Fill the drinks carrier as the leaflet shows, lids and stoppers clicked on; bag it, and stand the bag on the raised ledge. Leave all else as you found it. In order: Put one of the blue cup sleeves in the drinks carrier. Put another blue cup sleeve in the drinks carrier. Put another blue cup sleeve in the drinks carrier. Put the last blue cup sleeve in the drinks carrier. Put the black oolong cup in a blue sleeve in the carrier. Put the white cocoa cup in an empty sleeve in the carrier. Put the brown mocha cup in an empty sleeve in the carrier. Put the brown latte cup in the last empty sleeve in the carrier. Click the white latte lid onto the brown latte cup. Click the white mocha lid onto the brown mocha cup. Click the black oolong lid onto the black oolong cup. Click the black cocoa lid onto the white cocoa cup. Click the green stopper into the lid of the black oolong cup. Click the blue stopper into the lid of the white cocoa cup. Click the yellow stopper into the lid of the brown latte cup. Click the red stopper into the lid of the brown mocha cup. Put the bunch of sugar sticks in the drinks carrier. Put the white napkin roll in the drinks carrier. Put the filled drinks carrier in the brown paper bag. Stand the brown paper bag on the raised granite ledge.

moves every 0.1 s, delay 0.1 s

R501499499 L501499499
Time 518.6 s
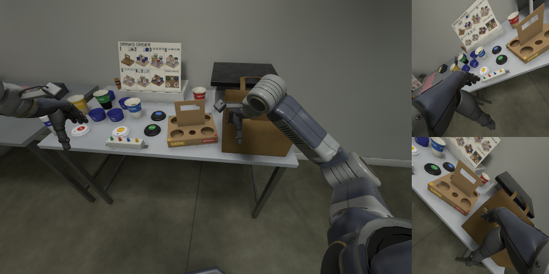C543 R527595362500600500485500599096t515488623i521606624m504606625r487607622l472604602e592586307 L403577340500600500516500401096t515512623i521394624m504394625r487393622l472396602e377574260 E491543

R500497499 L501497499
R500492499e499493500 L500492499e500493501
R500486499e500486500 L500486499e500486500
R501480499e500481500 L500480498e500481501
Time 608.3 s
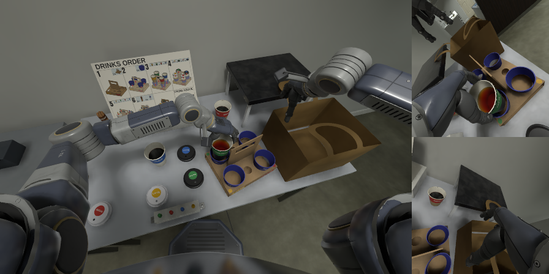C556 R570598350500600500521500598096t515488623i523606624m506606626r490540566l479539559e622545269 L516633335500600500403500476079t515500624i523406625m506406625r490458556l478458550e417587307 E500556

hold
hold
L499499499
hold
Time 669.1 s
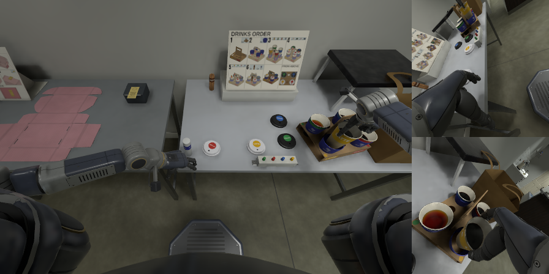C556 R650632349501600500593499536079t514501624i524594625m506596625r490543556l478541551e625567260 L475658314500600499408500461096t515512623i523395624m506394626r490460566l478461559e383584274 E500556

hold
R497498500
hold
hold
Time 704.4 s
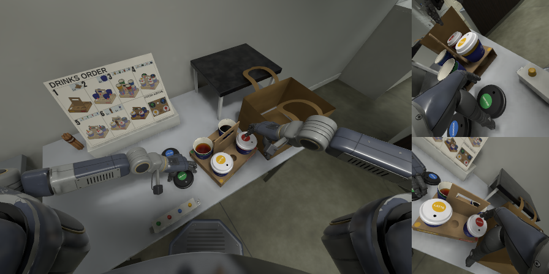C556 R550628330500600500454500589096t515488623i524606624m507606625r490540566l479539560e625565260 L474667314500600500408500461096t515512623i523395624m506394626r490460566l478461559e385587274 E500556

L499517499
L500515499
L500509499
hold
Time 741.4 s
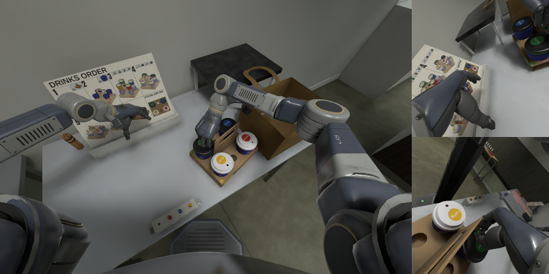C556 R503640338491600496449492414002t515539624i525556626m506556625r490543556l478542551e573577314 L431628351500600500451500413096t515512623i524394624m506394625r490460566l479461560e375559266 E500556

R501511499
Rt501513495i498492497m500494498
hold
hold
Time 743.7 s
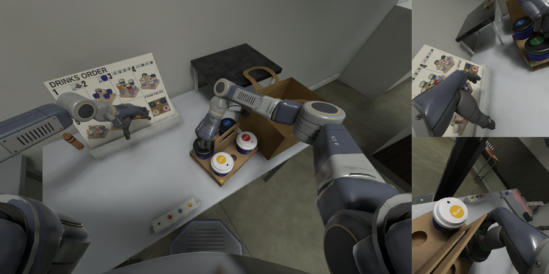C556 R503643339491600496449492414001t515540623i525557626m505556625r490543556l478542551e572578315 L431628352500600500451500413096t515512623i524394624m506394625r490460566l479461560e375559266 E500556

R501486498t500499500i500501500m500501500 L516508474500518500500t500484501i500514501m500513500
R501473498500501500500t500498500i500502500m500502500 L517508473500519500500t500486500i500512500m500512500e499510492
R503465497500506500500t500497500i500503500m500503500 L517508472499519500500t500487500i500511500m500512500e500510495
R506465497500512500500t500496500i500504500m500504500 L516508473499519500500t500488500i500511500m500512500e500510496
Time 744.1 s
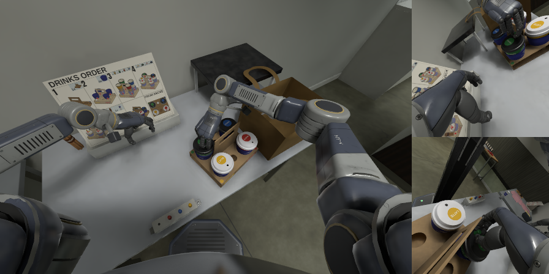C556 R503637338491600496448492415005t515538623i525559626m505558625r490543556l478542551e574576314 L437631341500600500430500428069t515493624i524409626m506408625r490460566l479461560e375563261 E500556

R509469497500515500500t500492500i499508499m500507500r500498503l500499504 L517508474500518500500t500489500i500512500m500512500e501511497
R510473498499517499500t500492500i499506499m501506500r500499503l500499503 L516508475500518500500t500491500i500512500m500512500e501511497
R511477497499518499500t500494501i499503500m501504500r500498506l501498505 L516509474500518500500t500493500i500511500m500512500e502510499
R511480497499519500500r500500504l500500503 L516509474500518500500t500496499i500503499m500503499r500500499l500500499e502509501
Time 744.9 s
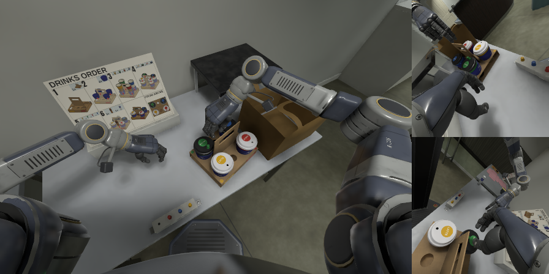C556 R511616336492600499413493451023t515528624i524566626m506566625r490541564l478540557e596568305 L451639318500600500402500478030t515476624i524431625m506430625r490460566l479461559e375571259 E500556

R518496496500518500500r500500502l501500501e524495480 L515508474500518500500i500498501
R518498496500518499500r500499501e523495479 L515509474500518500500
R518498496499518499500r500499501e521495479 L516509474500518500500
R519499496499518499500l500499501 L516508474499518500500
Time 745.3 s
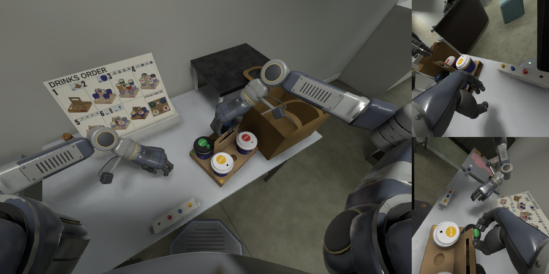C556 R519614335493600501403493477024t515527624i524566626m506566625r490541566l479540559e607565296 L457643307500600500400500506027t515474624i524432626m506432625r491460566l478461560e376574262 E500556

R519500496499519499500 L515508474499519500500
R518500496500519499500 L515508475500519500500
R518500496500518499500e516491477 L515509474500518500500e507504518
R519500496499518499500e514489477 L515509474500518500500e508504520
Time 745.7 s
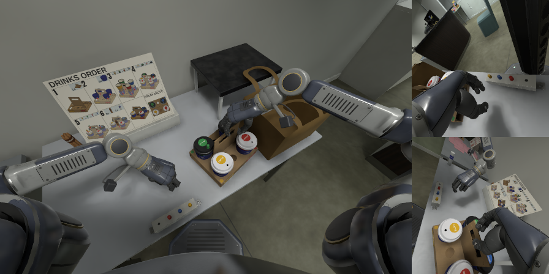C556 R527613334495600501400495506024t515527624i524566626m506566625r490540566l479539560e615562286 L464647296500600500406500534027t515474624i524432626m506431625r491460566l478461560e379577268 E500556

R518500496499518499500e513489478 L515508475500518500500e511507521
R518501496500518499500e511489478 L516508474500518500500e512508522
R517502496500518499500e510487479 L515508474500518500500e514508523
R516504496499518500500e508487481 L514508476500517500500e515509522
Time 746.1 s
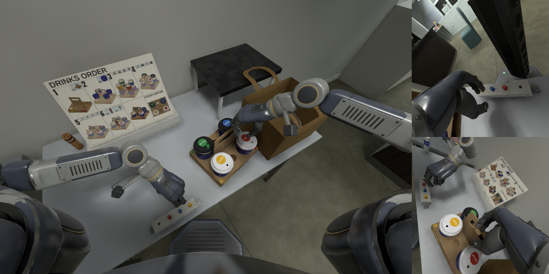C556 R535614333496600502406496534024t515527624i524566626m506566625r490540566l478539560e621557276 L471651285499600500419500559028t515474624i524432626m506431625r491460566l478461560e383579277 E500556

R516505496499518500500 L508505485499510500500e510506514
R515507496500518499500
R513509496500518499500 L500500499500500499500
R513511497499518499500
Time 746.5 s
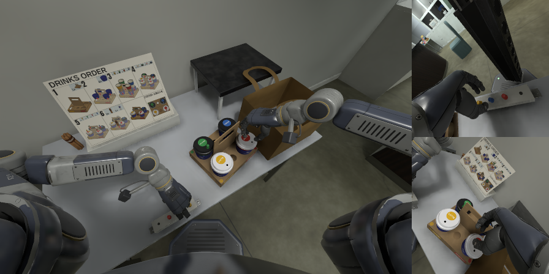C556 R542616331497600502419497559024t515527624i524566626m506566625r490540566l478539560e624551267 L474654278499600499430500571028t515474624i524432626m506431625r491460566l478461560e387582283 E500556

R512514497499519499500
R512516497499519499500
R511519497499518499500
R509520498500517499500
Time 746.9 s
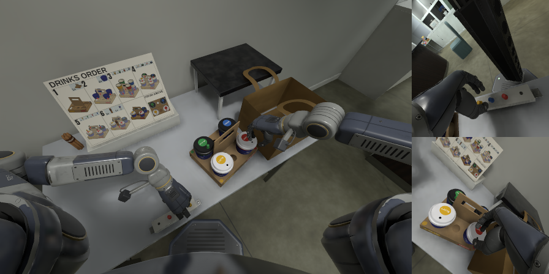C556 R548623330499600501439499579024t515527624i524566626m506566625r490540566l478539560e625549264 L475654278500600499430500571028t515474624i524432626m506431625r491460566l478461560e387582283 E500556

R504512498500511499500
R501503499
hold
hold
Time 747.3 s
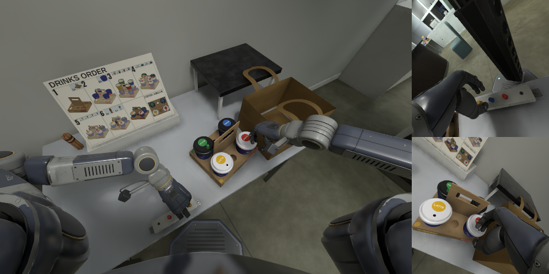C556 R550628330500600500453500588024t515527624i524566626m506566625r490540566l478539560e625556263 L475654278500600499430500571028t515474624i524432626m506431625r491460566l478461560e387582283 E500556

hold
R500500499
hold
R499500499
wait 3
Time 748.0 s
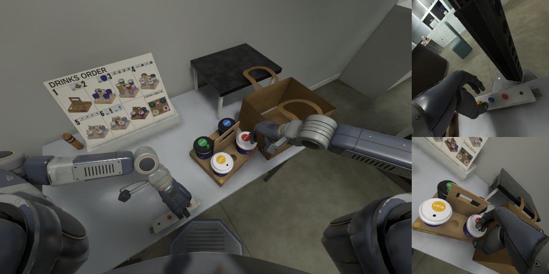C556 R550628330500600500453500588024t515527624i524566626m506566625r490540566l478539560e625556263 L475654278500600499430500571028t515474624i524432626m506431625r491460566l478461560e387582283 E500556

L499511499501501501500
L499523498
L500525498
L499520499
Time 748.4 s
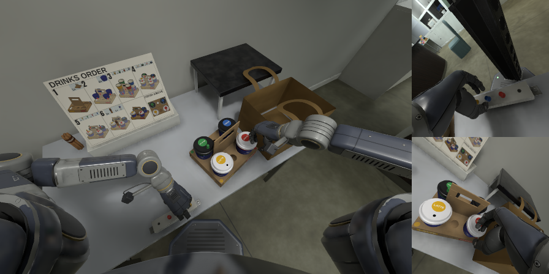C556 R550628330500600500453500588024t515527624i524566626m506566625r490540566l478539560e625556263 L474660278499600500430499572028t515474624i524432626m506431625r491460566l478461560e388584283 E500556

L499511499
hold
L500500499
hold
Lt500497501i500505500m500503501
Lt500496501i500506500m500504501
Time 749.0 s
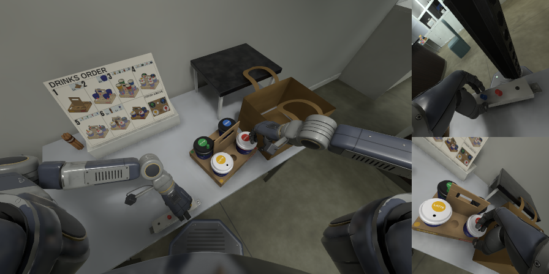C556 R550628330500600500453500588024t515527624i524566626m506566625r490540566l478539560e625556263 L474664278499600500430499572028t515474624i524432626m506431625r491460566l478461560e389587283 E500556

Lt500495500i500507500m500505500
Lt500494500i500507500m500506500
Lt500495500i500507500m500506500
Lt500495500i500507500m500506500
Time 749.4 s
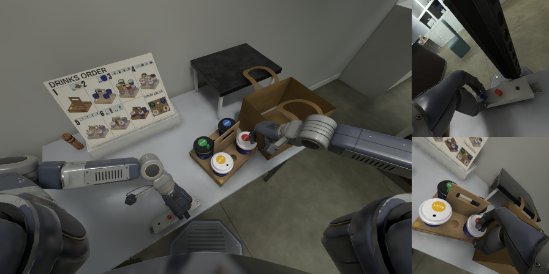C556 R550628330500600500453500588024t515527624i524566626m506566625r490540566l478539560e625556263 L474664278499600500430499572015t515469625i524440626m506437626r491460566l478461560e389587282 E500556

Lt500495499i500507499m500506499
Lt500495499i500504499m500506499
Lt500499500i500501499m500506500
Lt500496499i499504499m500501499l500500499
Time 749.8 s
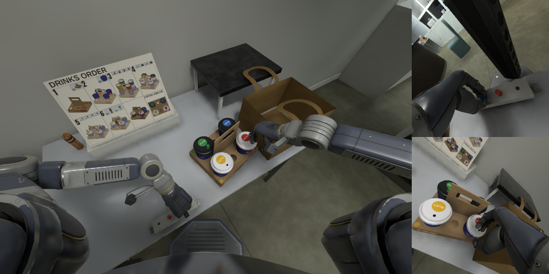C556 R550628330500600500453500588024t515527624i524566626m506566625r490540566l478539560e625556263 L474664278499600500430499572005t515465625i524446626m506444626r491460566l478461560e389587283 E500556

Lt501491497i498505498m500502498r499500498l501500497
Lr500500497
Li499505498m500504498r500500497l501499497
Lr500500497l501500497
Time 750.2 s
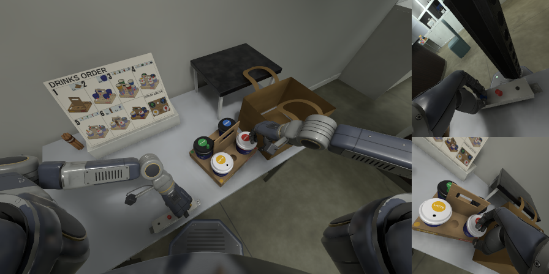C556 R550628330500600500453500588024t515527624i524566626m506566625r490540566l478539560e625556264 L474664278499600500430499572004t515464624i524447626m506444625r490460564l479461558e389587283 E500556

Lr500500497l500500498
Lr500500497l500500498
L500498499
L500488499
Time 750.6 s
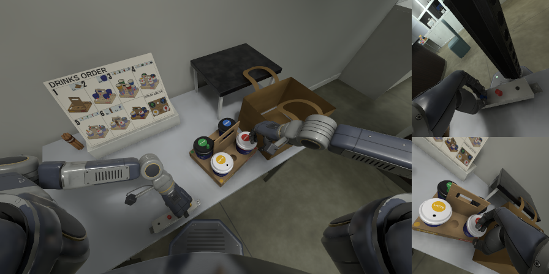C556 R550628330500600500453500588024t515527624i524566626m506566625r490540566l478539560e625556263 L474664278499600500430499572003t515464624i524447625m507444625r490460560l479461555e389587283 E500556

L500477499r499499499l500499499
L499472499e495485503
L499471499e495484503
L501470501500499500500t501492498m499505498r500499499l500499499e496486503
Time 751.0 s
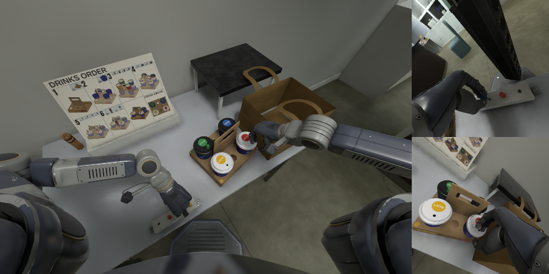C556 R550628330500600500453500588024t515527624i524566626m506566625r490540566l478539560e625556263 L474656278499600500430499572003t515464624i524447625m507444625r490459559l478460553e388583283 E500556

L502468505500497500500e496486503
L505465517500493500500e498487505
L509464528500488500500t502491498i498505499r500499499e500487507
L511464533500486500500t502490497m500505498l500500499e501487509
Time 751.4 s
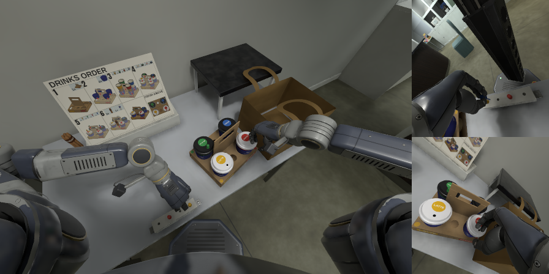C556 R550628330500600500453500588024t515527624i524566626m506566625r490540566l478539560e625556264 L476641282499600501427499568003t515464624i524448625m506444625r490459558l478459552e386576285 E500556

L511465536500485500500t501489497i498506498r500499498e503487511
L512469539500484500500e506487514
L513473541500484500500r500499499e507488515
L514481544500484499500m500506497e510491516
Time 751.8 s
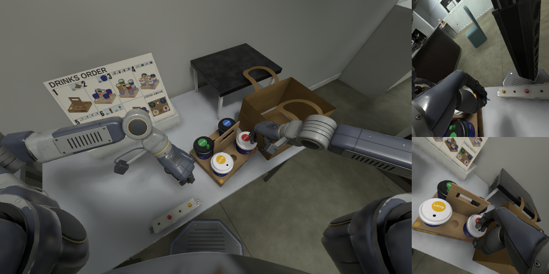C556 R550628330500600500453500588024t515527624i524566626m506566625r490540566l478539560e625556263 L481626298499600500413499549003t515464624i524448626m506444626r490458556l478459551e388570289 E500556

L515489547500484499500e514495518
L517495548500485500500e516496520
L519498547501485500500e521497522
L524499544501485500500e524498523
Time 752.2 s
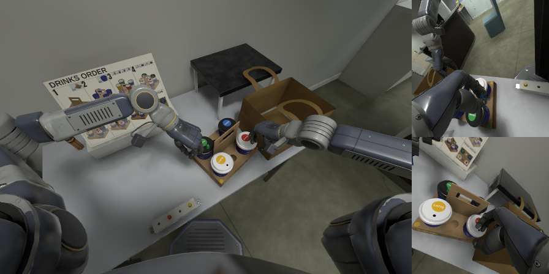C556 R550629330500600500453500588024t515527624i524566626m506566625r490540566l478539560e625556263 L488621319500600499404500527003t515464625i524448626m506444625r490457556l478459551e394567298 E500556

L529500541501484500500e527495524
L533500537501484500500
L536500534501485500500
L539499533501485500500
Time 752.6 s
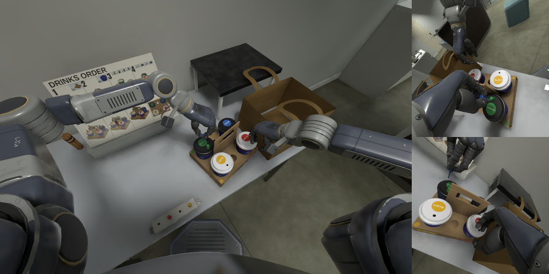C556 R550628330500600500453500588024t515527624i524566626m506566625r490540566l478539560e625556263 L500620338499600499400499504003t515464625i524448626m506444625r490457556l478459551e406565308 E500556

L539500533501485500500e538491520
L539500532501485500500
L538500532501485500500
L536504531502486500500
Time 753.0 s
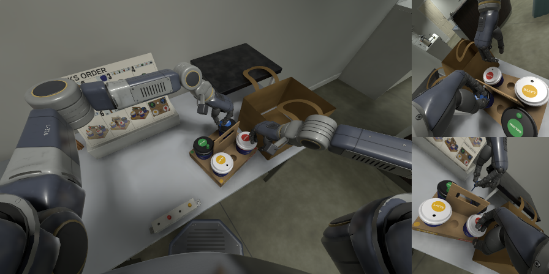C556 R550628330500600500453500588024t515527624i524566626m506566625r490540566l478539560e625556263 L518620353499600498402499481003t515464625i524448626m506444625r490457556l478459551e423562317 E500556

L532510527502487499500
L519520516501492499500e527508504
L505527505501497500500e511510500
L499519499
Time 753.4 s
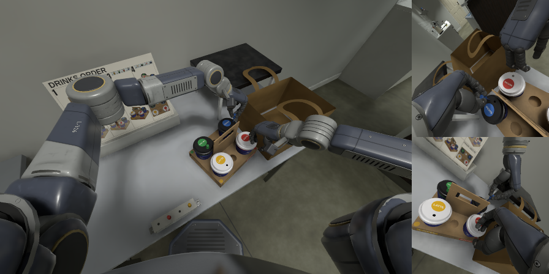C556 R550629330500600500453500588024t515527624i524566626m506566625r490540566l478539560e625556263 L531625364500600499407499464003t515464625i524448626m506444625r490457556l478459551e438563320 E500556

L498506498t501491497i499505498m500505497
Lt501493498i499504499m500504498
Lr500500501
hold
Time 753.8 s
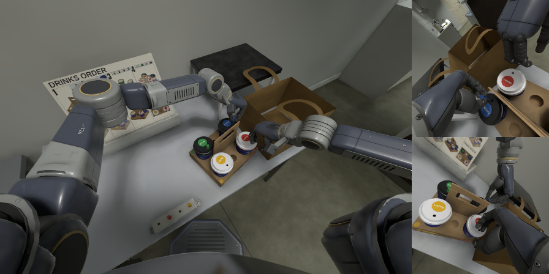C556 R550628330500600500453500588024t515527624i524566626m506566625r490540566l478539560e625556263 L532630364500600499407500463003t515464625i524448626m506444625r490457556l478459551e439565320 E500556

Ll501500501
L498499499
hold
hold
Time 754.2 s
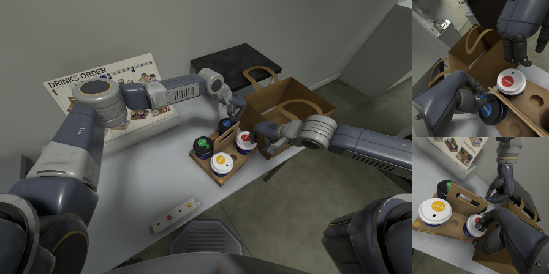C556 R550628330500600500453500588024t515527624i524566626m506566625r490540566l478539560e625556263 L531630364500600500407500463003t515464625i524448626m506444625r490457557l478459552e439565320 E500556

hold
L498505498499500499500t501490497i499505498m500506498
L498510497498500497500t501489497r500500499l500500499
L498511498m499506497
L498512499
